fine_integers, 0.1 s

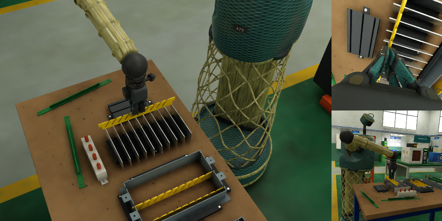R 639 -226 122, -4 -4 -100, 59 81 -5, 4. Base. Camera 1397 291 1166, -58 -30 -76, -46 89 0
63873,-22629,12224,-9626,-29660,755,353,0,0,0

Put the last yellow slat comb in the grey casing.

67138,-18502,12097,-9644,-29713,648,2,7,0,7
